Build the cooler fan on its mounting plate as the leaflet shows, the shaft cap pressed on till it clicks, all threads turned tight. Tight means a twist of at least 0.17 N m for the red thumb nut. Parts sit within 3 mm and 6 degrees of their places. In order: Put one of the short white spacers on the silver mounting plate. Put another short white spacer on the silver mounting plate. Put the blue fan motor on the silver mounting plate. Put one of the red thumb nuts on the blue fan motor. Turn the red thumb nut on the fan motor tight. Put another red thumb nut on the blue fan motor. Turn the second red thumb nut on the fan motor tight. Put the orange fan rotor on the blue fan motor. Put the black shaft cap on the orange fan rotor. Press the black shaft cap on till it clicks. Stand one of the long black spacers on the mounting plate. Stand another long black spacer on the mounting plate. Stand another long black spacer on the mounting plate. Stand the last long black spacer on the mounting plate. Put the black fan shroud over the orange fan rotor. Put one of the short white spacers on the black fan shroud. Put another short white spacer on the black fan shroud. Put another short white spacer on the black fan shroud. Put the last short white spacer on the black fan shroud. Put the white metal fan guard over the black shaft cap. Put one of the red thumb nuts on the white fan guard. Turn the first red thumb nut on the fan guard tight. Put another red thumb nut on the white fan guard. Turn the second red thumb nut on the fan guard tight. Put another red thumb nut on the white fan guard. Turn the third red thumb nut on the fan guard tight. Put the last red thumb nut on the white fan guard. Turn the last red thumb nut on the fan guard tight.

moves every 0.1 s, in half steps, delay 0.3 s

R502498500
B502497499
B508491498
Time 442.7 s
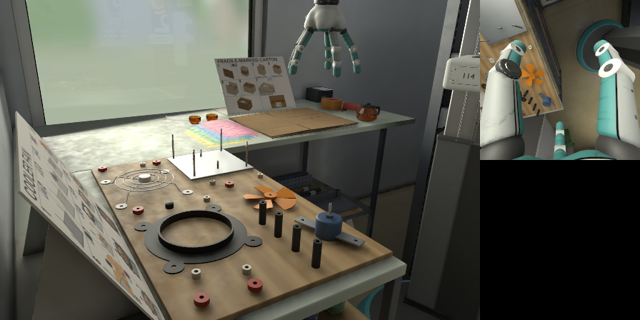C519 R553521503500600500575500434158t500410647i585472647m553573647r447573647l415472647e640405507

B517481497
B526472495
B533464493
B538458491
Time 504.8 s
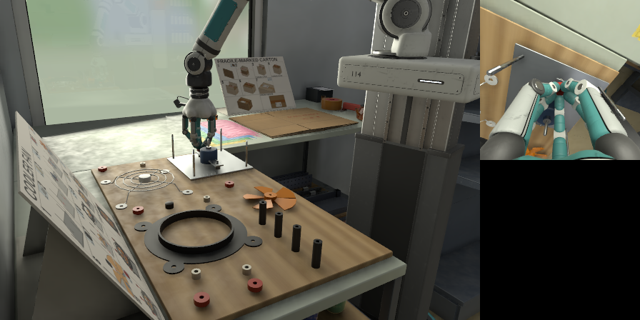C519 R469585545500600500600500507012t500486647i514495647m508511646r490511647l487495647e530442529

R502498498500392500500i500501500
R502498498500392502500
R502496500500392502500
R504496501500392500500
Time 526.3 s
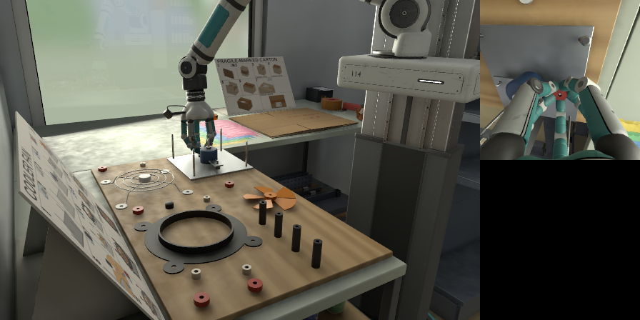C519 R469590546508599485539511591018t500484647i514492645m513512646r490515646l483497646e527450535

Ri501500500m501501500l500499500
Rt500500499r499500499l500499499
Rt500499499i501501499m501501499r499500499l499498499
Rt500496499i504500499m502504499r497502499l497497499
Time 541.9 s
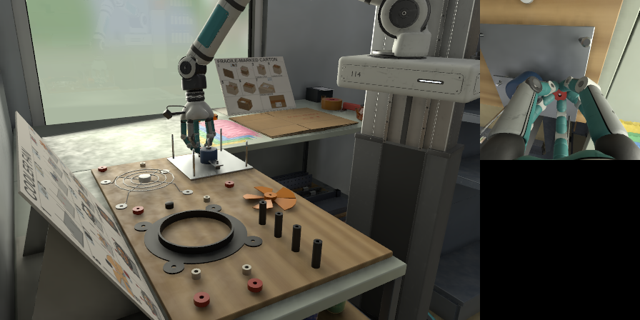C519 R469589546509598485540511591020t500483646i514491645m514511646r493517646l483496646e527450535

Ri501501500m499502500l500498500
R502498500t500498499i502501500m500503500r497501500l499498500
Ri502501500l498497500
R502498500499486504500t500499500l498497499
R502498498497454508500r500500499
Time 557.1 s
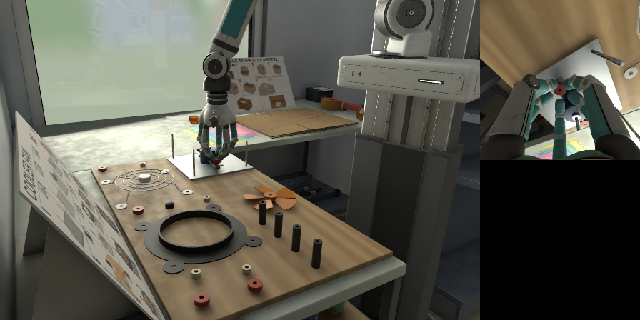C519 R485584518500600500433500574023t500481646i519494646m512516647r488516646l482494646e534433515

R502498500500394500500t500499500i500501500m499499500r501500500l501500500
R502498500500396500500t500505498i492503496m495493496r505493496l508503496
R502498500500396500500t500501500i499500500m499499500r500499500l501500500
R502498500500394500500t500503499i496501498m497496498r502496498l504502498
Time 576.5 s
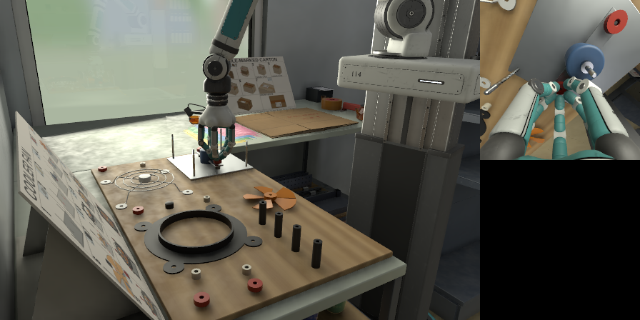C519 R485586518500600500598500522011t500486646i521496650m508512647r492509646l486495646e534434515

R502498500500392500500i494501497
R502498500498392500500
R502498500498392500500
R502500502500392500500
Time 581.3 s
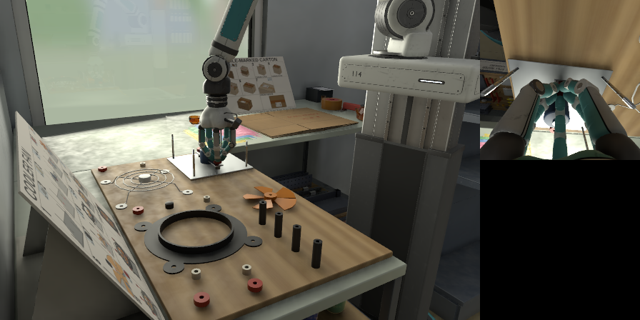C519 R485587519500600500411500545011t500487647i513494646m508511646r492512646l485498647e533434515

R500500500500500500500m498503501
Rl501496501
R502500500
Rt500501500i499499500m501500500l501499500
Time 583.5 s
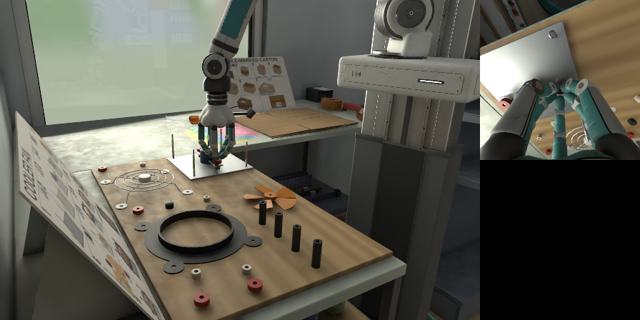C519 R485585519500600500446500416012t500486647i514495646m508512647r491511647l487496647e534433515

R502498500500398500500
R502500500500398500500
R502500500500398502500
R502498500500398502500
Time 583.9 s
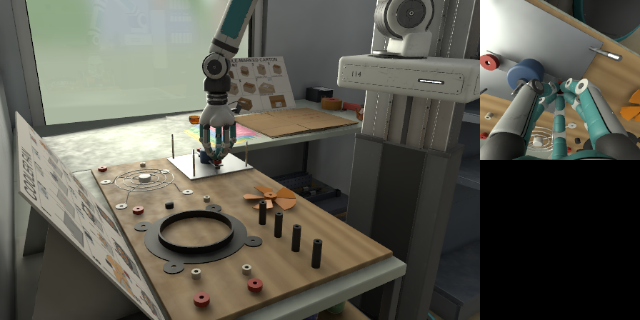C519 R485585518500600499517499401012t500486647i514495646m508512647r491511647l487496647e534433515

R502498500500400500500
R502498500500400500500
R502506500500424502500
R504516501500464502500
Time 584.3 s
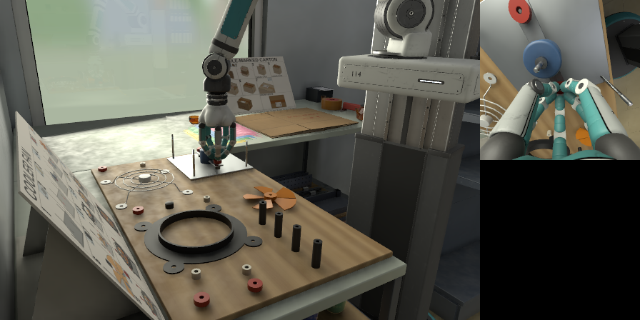C519 R485585519500600500579500439012t500486647i514495646m508512647r491511647l487496647e534433515

R504516501500518500500
R502510500500570500500
R502510500500600500500i500501501l500499500
R502510500500608500500m498501500
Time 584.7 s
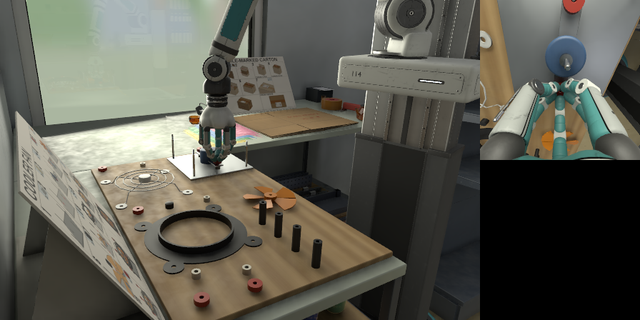C519 R485587518500600500593500464012t500486647i514495646m509511647r492511646l487496647e533434515

R502510500500608498500
R502510500500608498500i501502500l500497500
R502510500500610500500i501504500m497503500r498498500l500496500
R502510500500610500500
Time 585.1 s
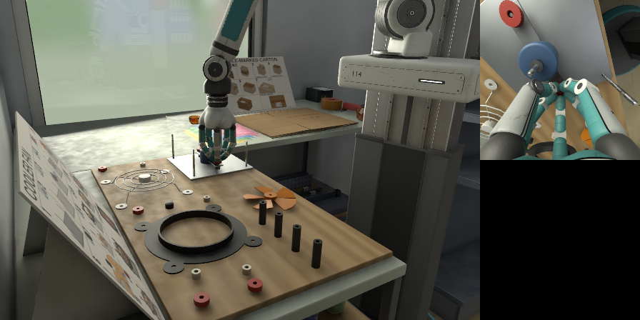C519 R485587519500600500544500410012t500486647i513493646m510510646r493513646l486498646e533434515

R502510498500610500500i502505501m496503501r497498501l501495501
R502510500500610500500i502504501m496504501r496497501
R502510500500610500500m497503501
R502510500500610500500r495497501
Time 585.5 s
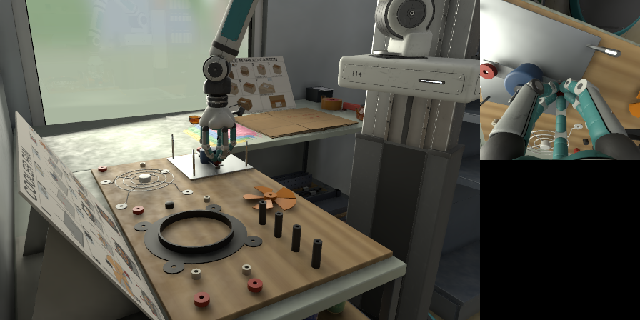C519 R485587519500600500468500405012t500486647i513494646m509511646r494513646l486495646e533434515

R502510500500610500500i502504501
R504510501498610498500
R502510500498610500500m501499500r496498500
R504510501500610500500r496498500
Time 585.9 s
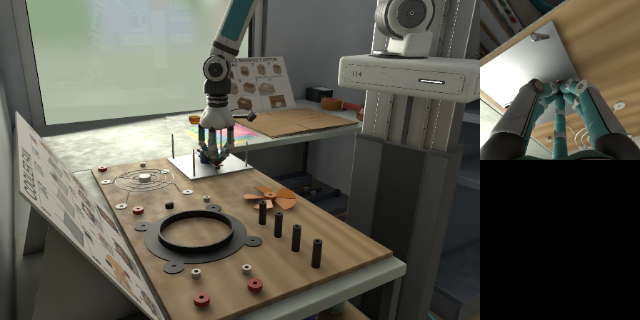C519 R485587518499600500411499455012t500486647i513495647m507513647r493512647l487494647e533434515

R504510501500610500500m501498500
R502510500500610500500i503505501m500499499r498499500
R502510500498610500500m500499499r498499500l500499500
R502510500498608500500
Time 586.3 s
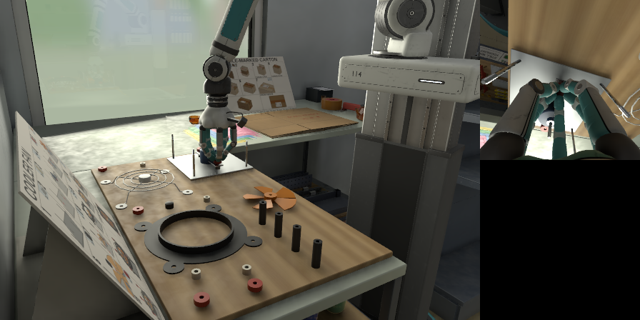C519 R485587519499600500405499532013t500486647i513495647m508512647r491511647l487494647e533434515

R502510500500610498500
R502510500500610498500i503504501
R502510500500610500500r499499501
R504510501500610500500i504505501
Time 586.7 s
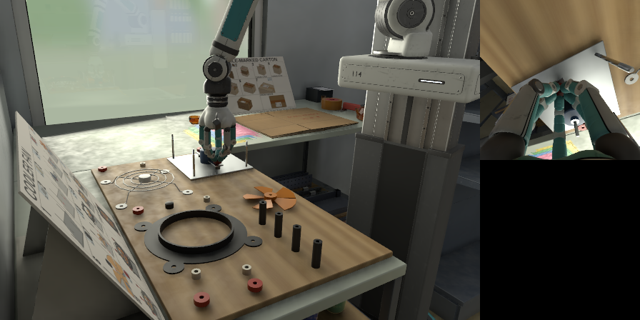C519 R485587518500600500455500589012t500486647i513496647m509511646r491512646l487495647e533434515

R504510501500610500500i504505501
R504510499500608500500
R502510498500608500500i503503500r496498500
R502510498500610500500i502502500
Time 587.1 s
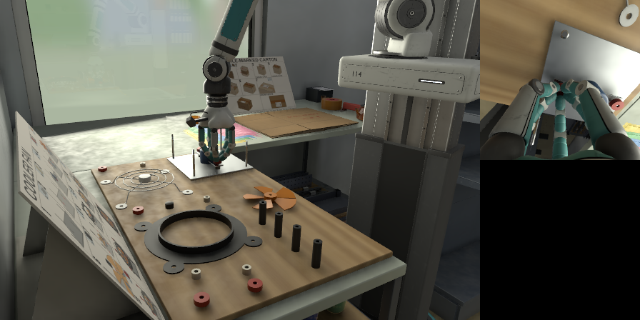C519 R485587519500600500522500598012t500486647i514497647m509511646r493512647l486495646e533434515

R500510500500584500500m499500500r495498501
R502510500500540500500i498499499
R502510500500512500500t500498501i498499500l500498501
Ri498499500m498501501
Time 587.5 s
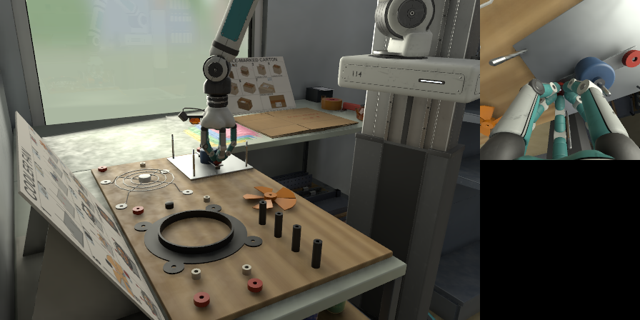C519 R485587519500600500586500552012t500487646i516498647m510511646r491512647l487495646e533434515

Rt500497501i498499499m499502501r496499500
R500504500t500493501i501497499m501505501r494502500l496497501
R500496500t500488501i506496499m504509500r491506500l491496500
R500494498500478500500t500487500i508495499m506510500r494508500l489496500
R502494500500442500500t500495500i508496500m504505500r499506500l493499500
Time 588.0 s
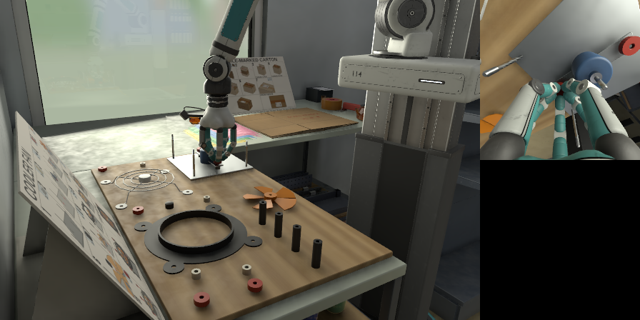C519 R485587519500600500588500548011t500487646i515497647m508511646r492511647l487495647e533434515

R504496501500416500500t500501500i503499501m502501500r502503500l498501500
R504498501498408500500i500501501
R502498500498408500500
R502498500500408500500t500501500m500499500l501501500
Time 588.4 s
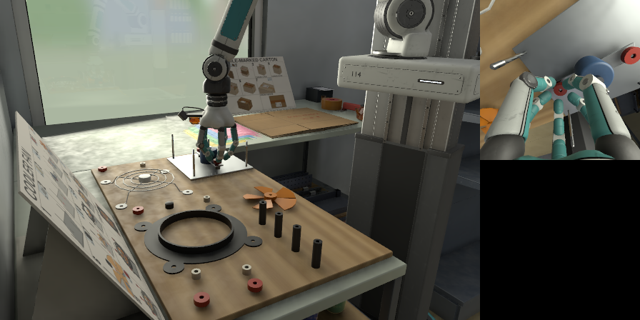C519 R485586519500600500571500570032t500475647i522492646m513520647r485518646l477491647e533434515

R500498500500406502500
R500500500500406500500m503500501
R502500502500408500500m503501501
R502500500500408500500m502501501
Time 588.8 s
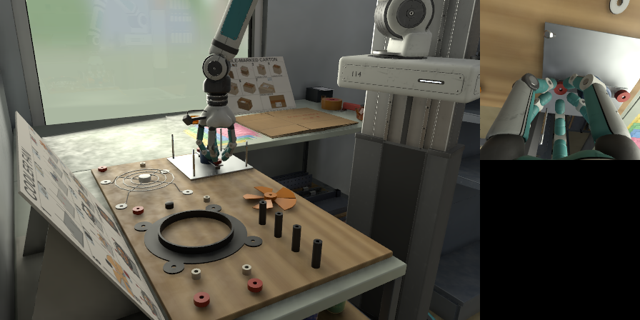C519 R485586518500600500511500599028t500477647i521493647m511518646r486519646l478493647e533434515

R504502501506430503500
R504506499513464506500m500501500
R505508497519486509500m499500500
R505512497521492509500
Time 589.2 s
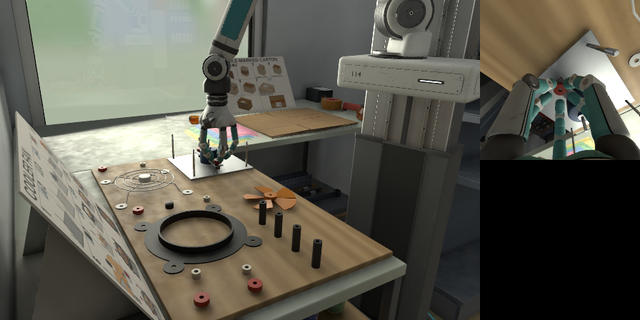C519 R485586519500600500447499585029t500477647i521493647m514518647r487519646l479493647e533434515

R503512496517486509500
R502508498510478504500
R500502500504478499500
R500500502
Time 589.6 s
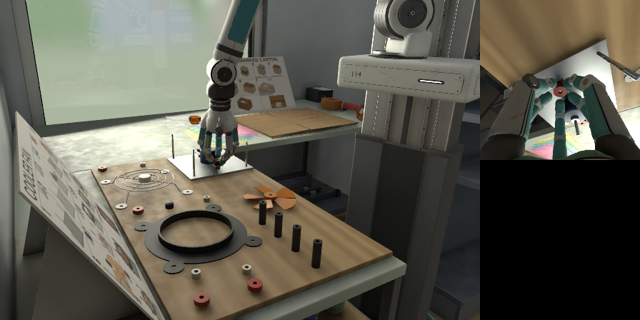C519 R485589518493599513437485576029t500477647i521493647m513518647r487518646l479493647e533434510

Rr502502501
hold
Rt500504500i497501500m498497500r503500501l504501500
Rt500505500i495502500m497496500r505498500l505502500
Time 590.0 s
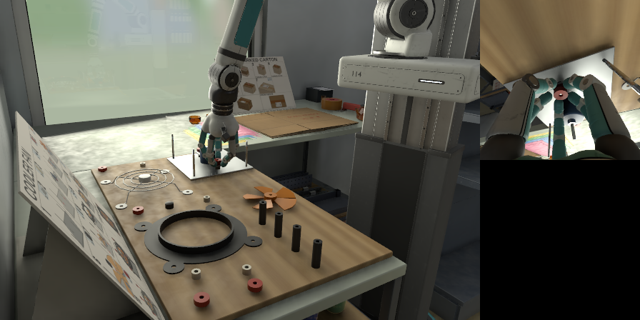C519 R485589518491598515429483568028t500477647i521493647m513518647r485516646l479493647e532435509

Rt500505500i498501500m497495500r505498500l505502500
Rt500505500i500500499m498497500r502501500l505502500
Rt500503499i497501499m499498499r503499499l502501499
Rt500508496i487504494m493490494r508491494l511504494
Rt500514492i478507488m487482487r514483488l520507487
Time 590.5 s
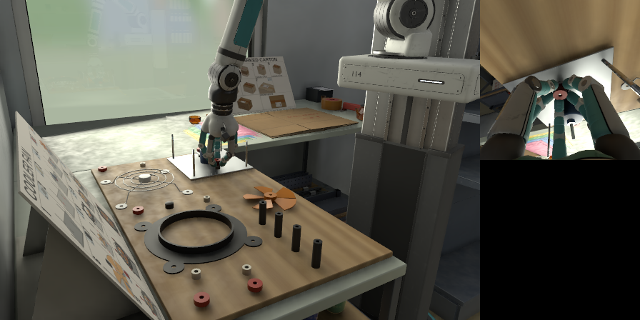C519 R485589518491598515429483568022t500482647i520493648m511516648r487515647l482494647e532435509

Rt500518489i472509483m483478482r517478483l525508483
R502500502500504500500r517479483
R502500502500512502500i473509482m484480483l524509483
R502500502500518502500t500516490i474509483
R502500502500520502500i474510483
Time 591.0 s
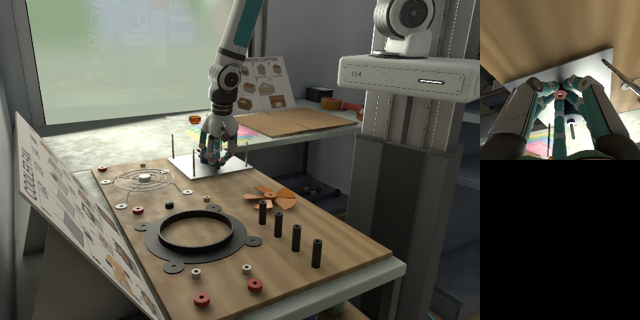C519 R485589518491599515429484568019t500484646i520493647m511514647r488514647l484494647e532435509

R502500502500520502500
R502498502499520504500i474512483m481481483r514478483l523506484
R500498502501520504500
R500498502502520502500i475514482m479483483r512476483l523504485
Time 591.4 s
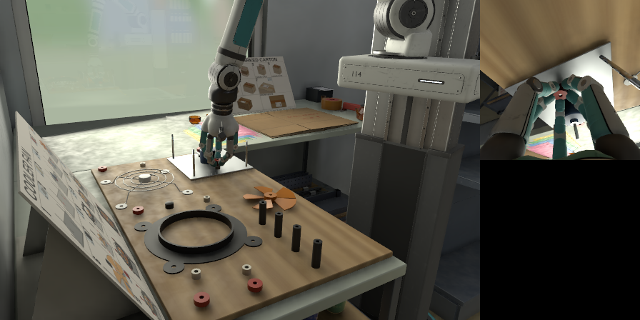C519 R485590518492599514437484576018t500484646i519492647m512513647r490515647l484496646e532435509

R500498502500520502500i476515483
R500498502500520502500
R500498500500516502500i477509485m478484483
hold
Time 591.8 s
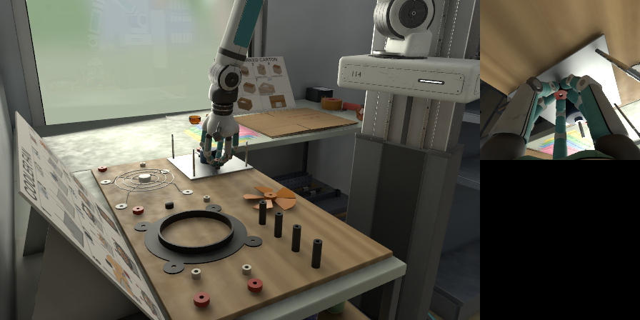C519 R485590518491599515450483585019t500484646i517495646m513512647r491515646l484496646e532435509

hold
hold
R502498500500510502500t501516490i478508485m477485482r511476483
R502498500499520504500
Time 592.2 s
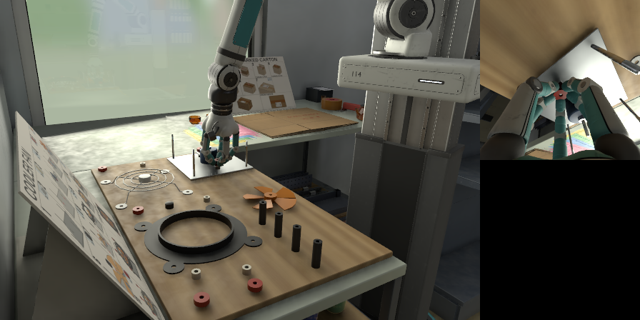C519 R485590518492599515457483589018t500484646i517496646m513513647r490515646l484496646e532435509

R502498502499522504500t501516490m476485482l523504485
R500498500499522504500
R500498500499522504500t501517490m475485482r510476483l524502485
R502498500499520506500t501513493i484507490m483485487r509482488l518502490
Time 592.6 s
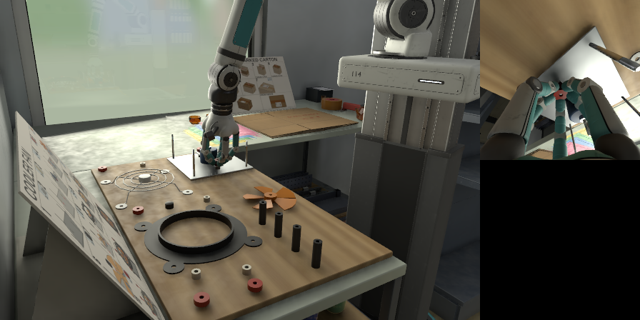C519 R485590518492599515465483592019t500484646i517495646m513513647r490515646l484497646e532435509

R502498500499514504500t500504498i495503497m493495497r502493497l507500497
Rt500499500i501501500m501499500r499499500l500499500
Ri501501500m500501500r498499500
Rt500499500i501501500r498499500l500499500
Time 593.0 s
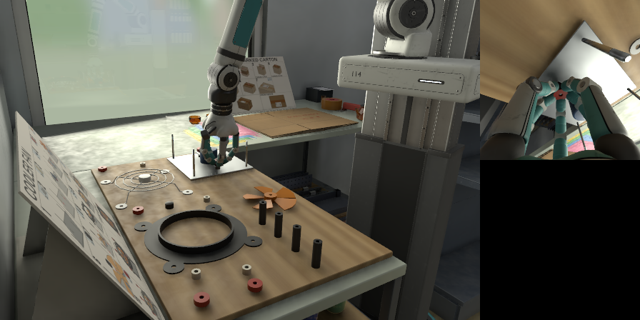C519 R485590518492598515478483596019t500483646i516494646m513514647r492516646l483498646e532435509

Rm499501499r498499499l499499499
Rt500498499i503500499m500503499r497501499l498498499
Rt500497499l497498499
Rl498499500
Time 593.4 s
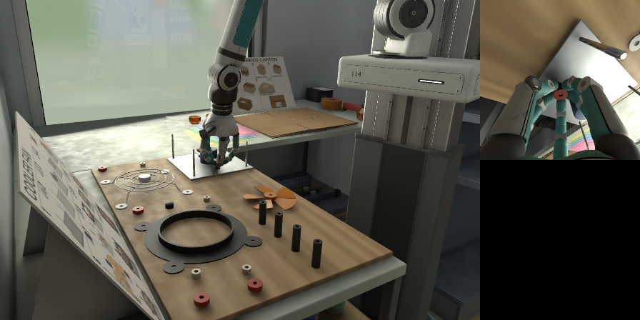C519 R485589518492598515480483596024t500481646i518494647m515514647r490517647l482497646e532435509

R502498502t500499500m501503500
R502498502500494500500m500504500
R502498502501468496500
R502498502504440490500t500501500m500504501
